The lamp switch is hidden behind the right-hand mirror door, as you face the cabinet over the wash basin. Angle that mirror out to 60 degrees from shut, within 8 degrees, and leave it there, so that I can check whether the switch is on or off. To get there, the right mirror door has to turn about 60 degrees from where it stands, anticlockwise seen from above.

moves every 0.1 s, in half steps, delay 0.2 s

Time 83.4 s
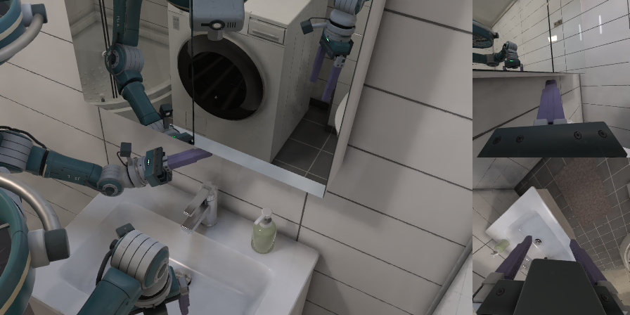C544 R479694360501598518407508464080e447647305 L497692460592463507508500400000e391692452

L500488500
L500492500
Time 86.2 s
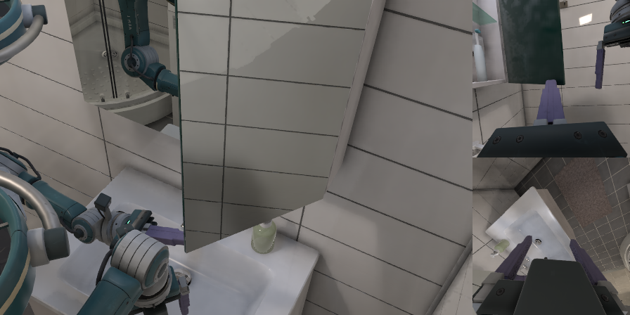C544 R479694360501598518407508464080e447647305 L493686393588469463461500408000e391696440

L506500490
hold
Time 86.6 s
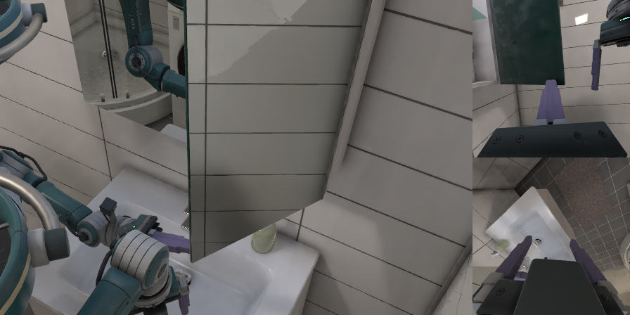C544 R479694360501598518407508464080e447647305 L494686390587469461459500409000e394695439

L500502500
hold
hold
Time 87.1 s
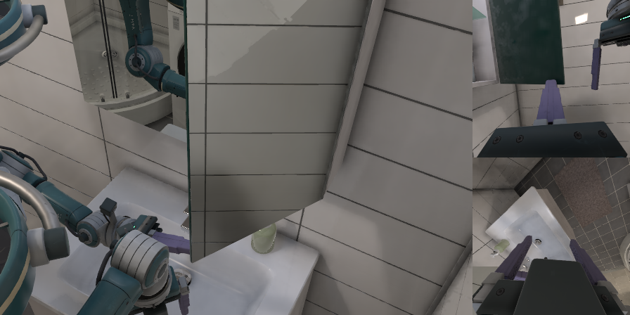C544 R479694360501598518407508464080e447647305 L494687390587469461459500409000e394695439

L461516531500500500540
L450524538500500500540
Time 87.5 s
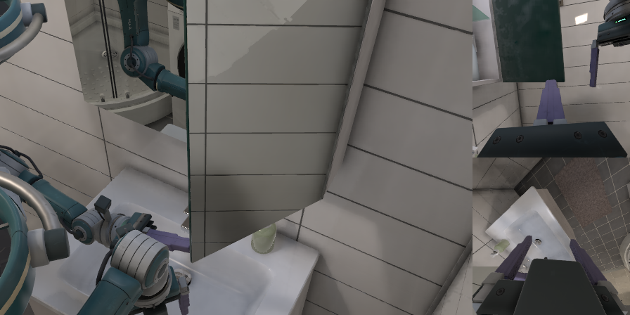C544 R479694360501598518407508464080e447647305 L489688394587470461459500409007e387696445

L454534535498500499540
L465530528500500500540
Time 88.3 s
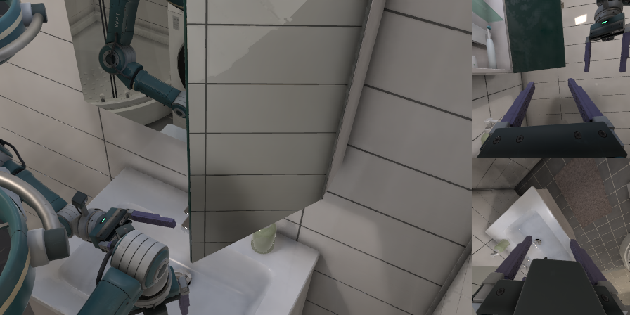C544 R479694360501598518407508464080e447647305 L477697403587469461459500409079e379697452

hold
hold
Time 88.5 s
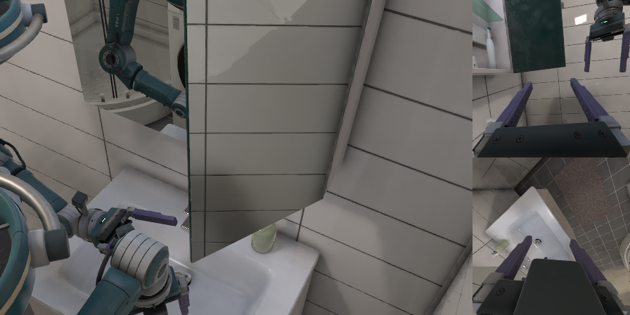C544 R479694360501598518407508464080e447647305 L477697403587469461459500409080e379697452

hold
hold
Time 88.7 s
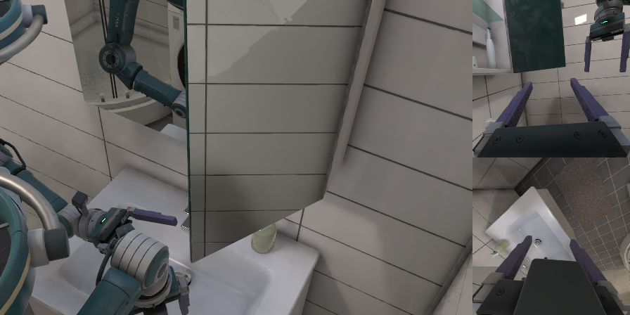C544 R479694360501598518407508464080e447647305 L477697403587469461459500409080e379697452

hold
hold
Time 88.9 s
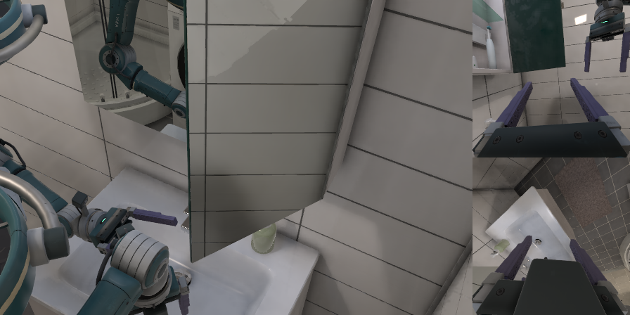C544 R479694360501598518407508464080e447647305 L477697403587469461459500409080e379697452

hold
hold
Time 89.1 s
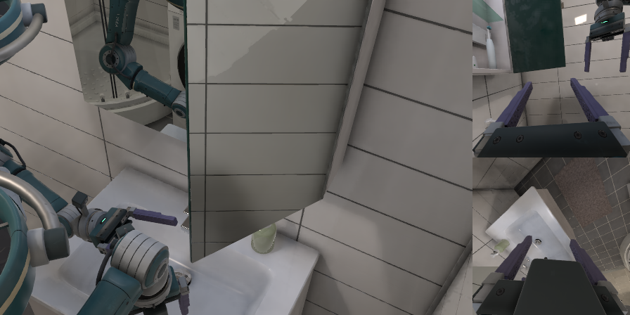C544 R479694360501598518407508464080e447647305 L477697403587469461459500409080e379697452

done
